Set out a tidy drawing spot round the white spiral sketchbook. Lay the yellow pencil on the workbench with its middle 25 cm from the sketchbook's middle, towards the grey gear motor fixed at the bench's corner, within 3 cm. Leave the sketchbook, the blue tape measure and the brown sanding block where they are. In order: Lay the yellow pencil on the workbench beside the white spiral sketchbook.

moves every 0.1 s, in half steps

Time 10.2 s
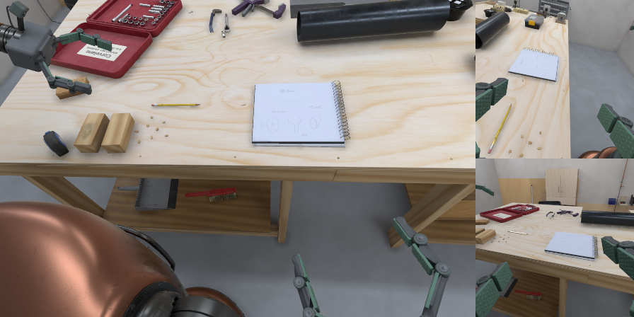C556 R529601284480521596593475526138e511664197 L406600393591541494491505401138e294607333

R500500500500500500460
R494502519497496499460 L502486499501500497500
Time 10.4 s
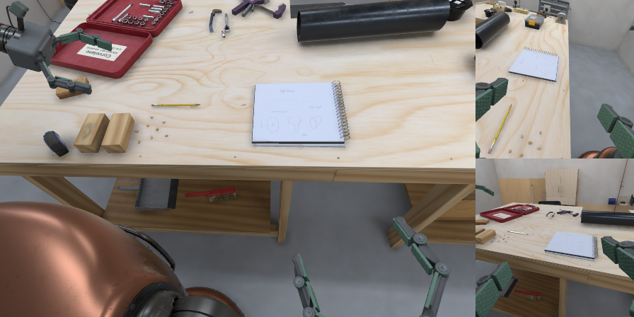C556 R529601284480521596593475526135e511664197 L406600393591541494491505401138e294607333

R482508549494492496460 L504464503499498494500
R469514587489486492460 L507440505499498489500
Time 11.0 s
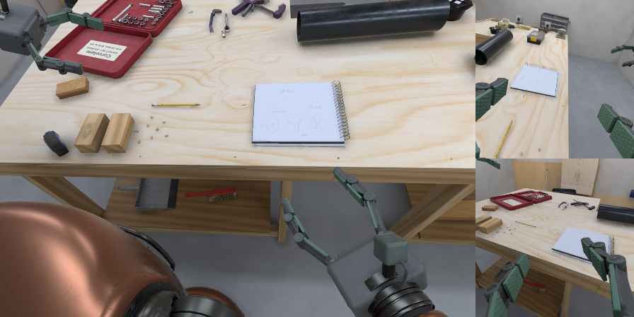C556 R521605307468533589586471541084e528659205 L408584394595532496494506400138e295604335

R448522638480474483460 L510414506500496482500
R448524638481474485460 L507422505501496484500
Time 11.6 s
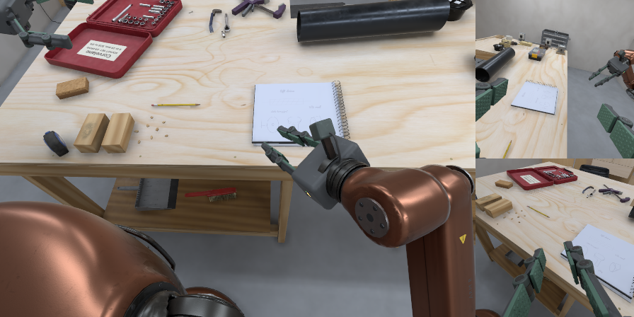C556 R508610339456551574571470563031e558641230 L409571395597524498497507400138e297601337

R442524636481476485500
R440526635481476485500 L499498498
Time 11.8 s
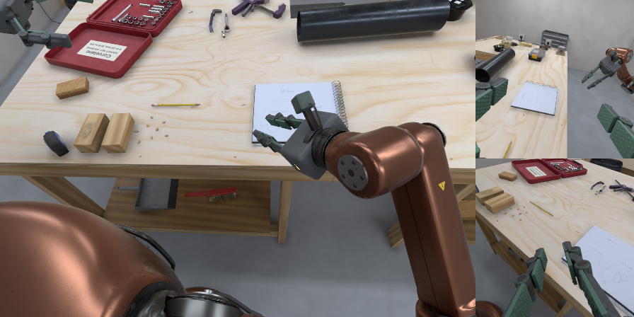C556 R504612349453556568565470570030e564632241 L409570396597523498497507400138e297601337

R436526632481474485500e541396663
R433528631481474485500e522406670
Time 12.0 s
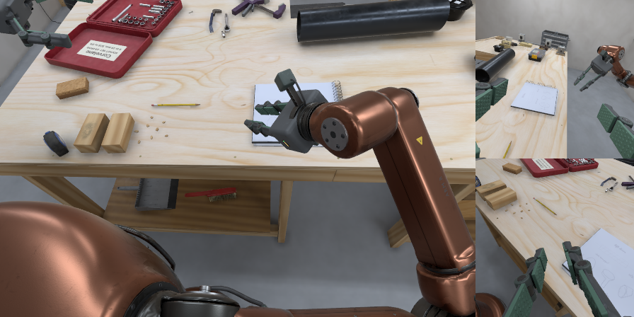C556 R498614359451562561559472576030e568623254 L409570395597523498497507400138e297601337

R429528627481474485500e499428679
R423528623481476485500e478448685
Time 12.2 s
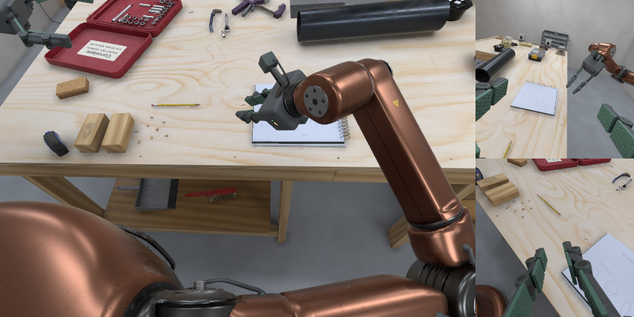C556 R494616367449565556554473580030e569617267 L409570395597523498497507400138e297602337

R416528618481476485500e457470689
R406530611483474484500e439484687
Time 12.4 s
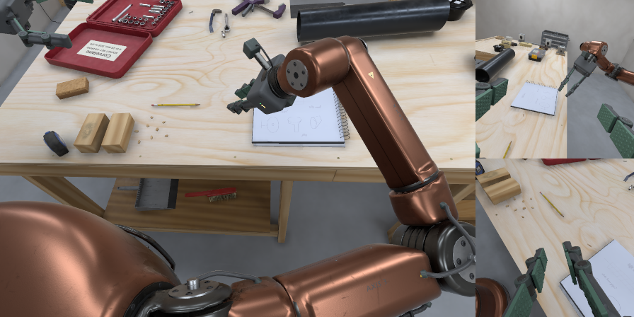C556 R487619378449571548546476586030e566614281 L410570395597523498497507400138e297601337

R398532604483474484500e421492682
R390534597483474484500
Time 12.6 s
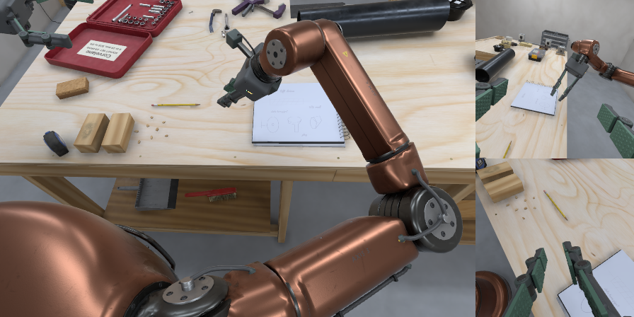C556 R481621384449575542541478589030e561613295 L410570395597523498497507400138e297602337

R382534590481474485500
R376536584481474485500
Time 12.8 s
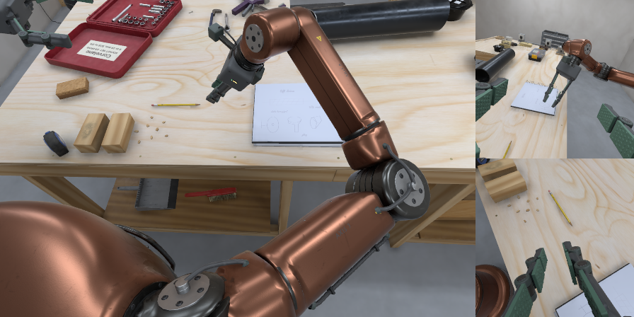C556 R470624393449580533532482593030e554613308 L409570395597523498497507400138e297601337

R375538580481474485500
R376544579481474485500
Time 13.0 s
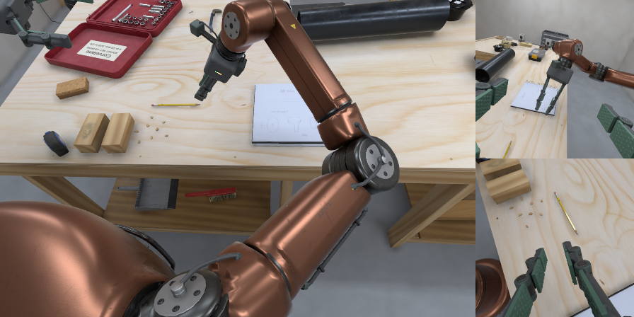C556 R461627399450583525524486596030e545612320 L409570395597523498497507400138e297601337

R381548579481474485500
R389556582484476486500
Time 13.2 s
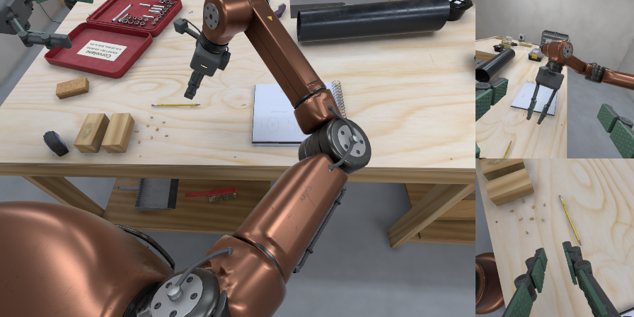C556 R452631405452586517517491598030e535610329 L409570395597523498497507400138e297601337

R395564586487478487500
R407572586490484489500
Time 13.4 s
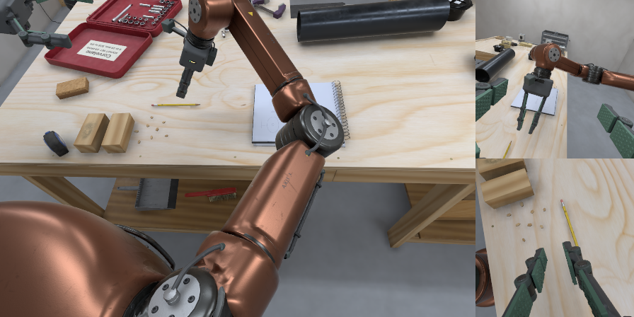C556 R446634410454588512512493599030e524608337 L409570395597523498497507400138e297601337

R420578586495490494500
R435574577
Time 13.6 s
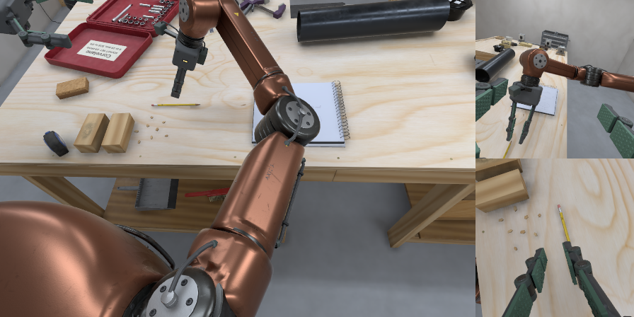C556 R438642418456589507507496600030e513607342 L409570395597523498497507400138e297601337

R451566564
R469548545502500499500
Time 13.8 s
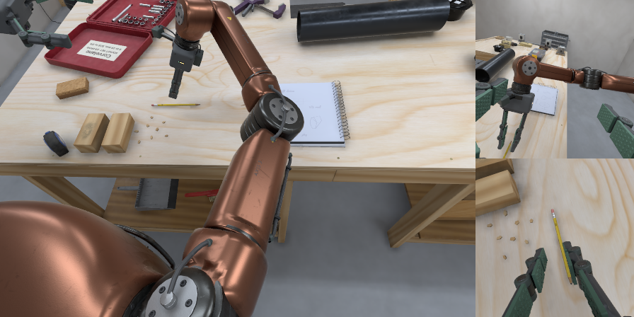C556 R434647423456590506507497600030e506607345 L409570396597523498497507400138e297602337

R482526527
hold
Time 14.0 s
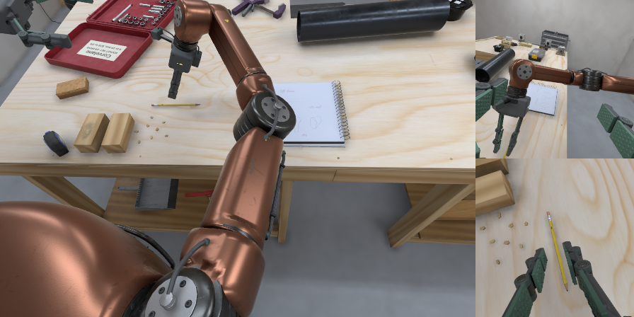C556 R433649425456590506507496600030e502607346 L409570395597523498497507400138e297602337

hold
hold
hold
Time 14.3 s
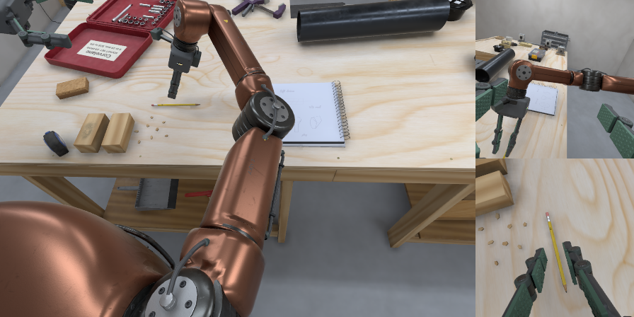C556 R432649425456590507507496600030e502607346 L409570395597523498497507400138e297602337

R489526501
R479550502501500502500
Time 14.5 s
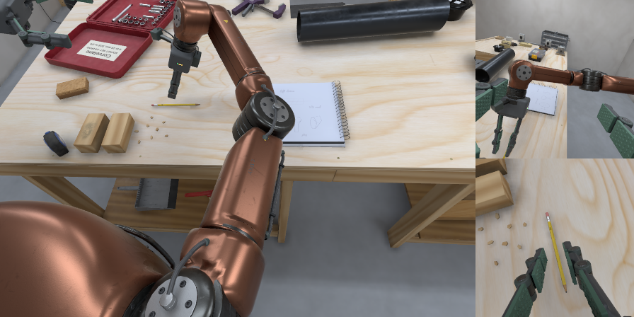C556 R432649426456590507507496600030e502607346 L409570395597523498497507400138e297602337

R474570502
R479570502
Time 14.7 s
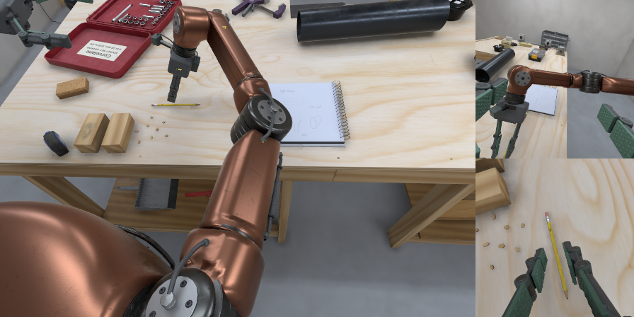C556 R430655426456589507507496600030e500610346 L409570395597523498497507400138e297602337

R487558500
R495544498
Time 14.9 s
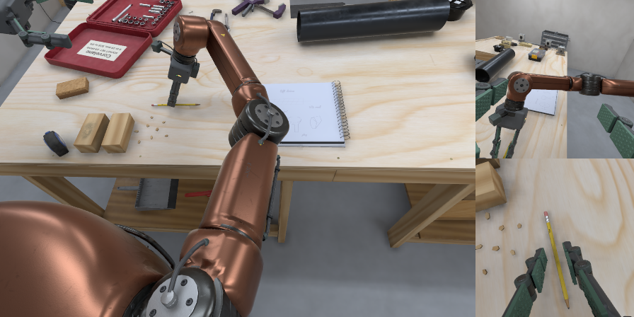C556 R429660426456589507507496600030e499612345 L409571396597523498497507400138e297602337

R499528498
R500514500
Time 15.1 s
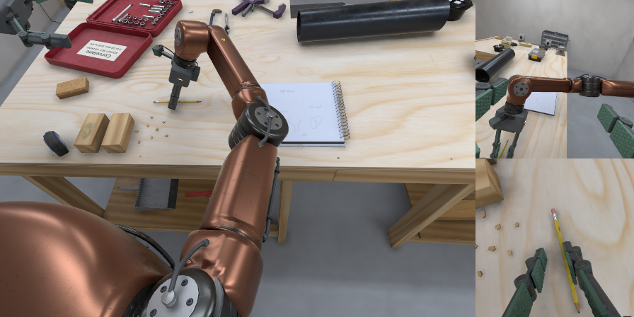C556 R429662426455589508507495600031e499613345 L409570395597523498497507400138e297602337

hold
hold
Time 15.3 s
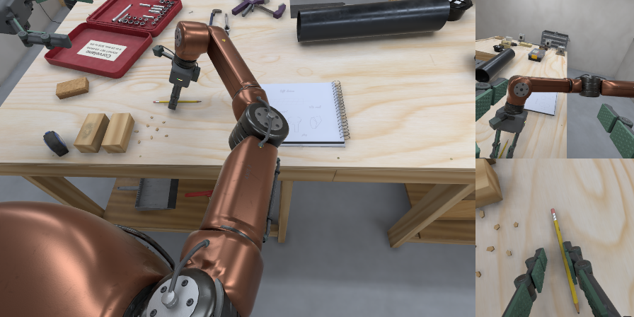C556 R429662426455589508507495600031e499614345 L409570395597523498497507400138e297602337

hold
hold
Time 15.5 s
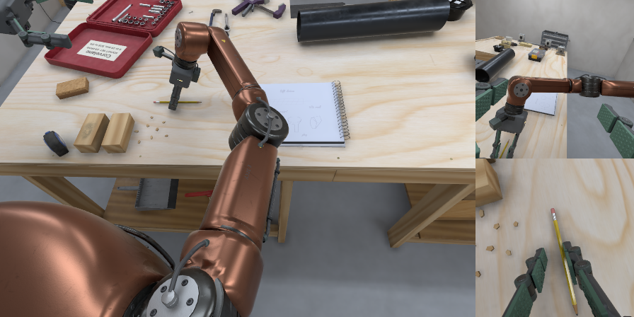C556 R429663426455589507507495600030e499614345 L409570395597523498497507400138e297602337

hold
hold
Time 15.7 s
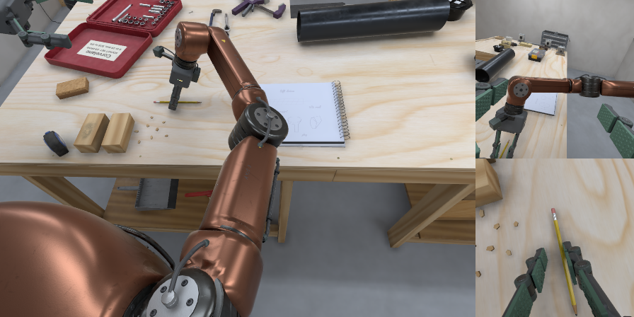C556 R429663426455589507507496600030e499614345 L409570395597523498497507400138e297602337

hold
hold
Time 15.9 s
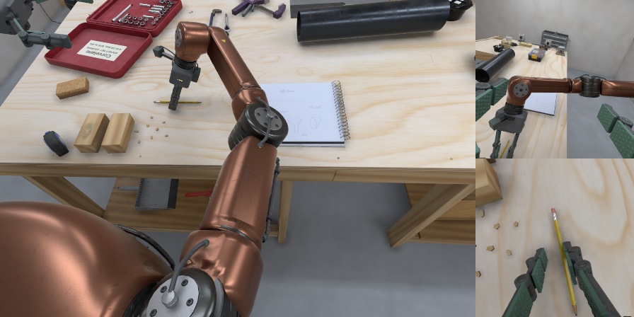C556 R429663426455589507507496600030e499614345 L409570395597523498497507400138e297602337

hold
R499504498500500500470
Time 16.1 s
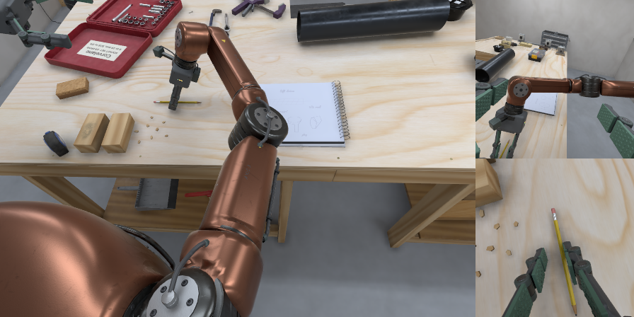C556 R429663426455589507507496600030e499614345 L409570395597523498497507400138e297602337

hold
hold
